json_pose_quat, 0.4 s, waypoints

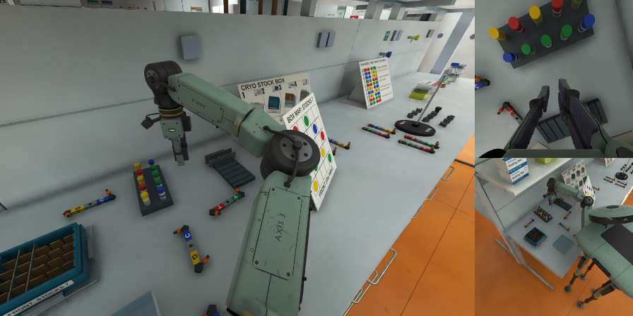R 767 -41 103, -1 1 -100, 97 -23 -1, 16. Base. Camera 238 -32 451, 76 -29 -57, -36 -93 0
{"arm": {"position": [0.767, -0.041, 0.103], "rotation": [0.005, -0.786, -0.619, 0.000], "gripper": 0.016}, "base": [0.000, 0.000, 0.000]}

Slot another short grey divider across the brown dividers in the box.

{"arm": {"position": [0.848, -0.181, 0.085], "rotation": [0.000, -0.630, -0.776, 0.002]}}
